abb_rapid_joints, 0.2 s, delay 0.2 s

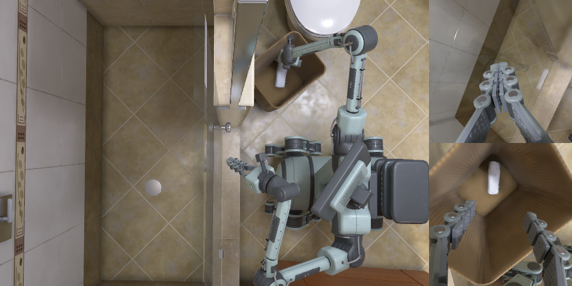R joints -2 124 -53 117 -78 39 -69, 242 -561 488, -14 -10 -99, -96 27 11, 72. L joints 118 12 -65 98 -99 95 27, 504 -115 976, 64 -32 -70, -72 -56 -40, 0. Torso joints 76. Camera 524 -162 2293, 3 -1 -100, -100 -1 -3
T_ROB_R: MoveAbsJ [-1.6,124.1,-52.6,117.3,-77.7,39.3,-69.2], vmax, fine, tool0;
T_ROB_R: g_MoveTo 72.4;
T_ROB_L: MoveAbsJ [117.8,12.0,-65.1,97.9,-99.2,94.5,27.2], vmax, fine, tool0;
T_ROB_L: g_MoveTo 0.0;
Set_torso [75.9];

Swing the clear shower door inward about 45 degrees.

T_ROB_R: MoveAbsJ [-1.9,124.2,-52.5,117.2,-77.5,39.1,-68.8], vmax, fine, tool0;
T_ROB_L: MoveAbsJ [117.8,11.9,-65.3,97.4,-99.5,94.5,27.3], vmax, fine, tool0;
T_ROB_L: g_MoveTo 0.1;
